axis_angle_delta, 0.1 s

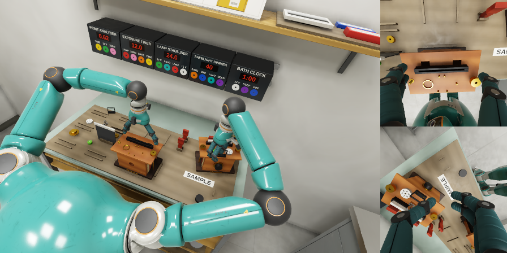R 431 -346 227, 0 -1 -100, -89 47 -1, 29, tips 0 -24 145, 12 22 147, -12 22 146. L 423 -6 180, 0 -2 -100, -8 -100 2, 126, tips 0 77 144, 12 -77 145, -12 -77 145. Base. Camera -101 -327 823, 72 15 -68, 32 -94 13

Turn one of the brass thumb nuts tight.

right gripper: 2.9; thumb: 0.0 0.0 0.0; index: 0.0 -0.1 0.0; middle: 0.0 -0.1 0.0
left position: 0.0 0.0 0.0; thumb: 0.0 -0.2 0.1; index: 0.0 0.3 0.1; middle: 0.0 0.2 0.1
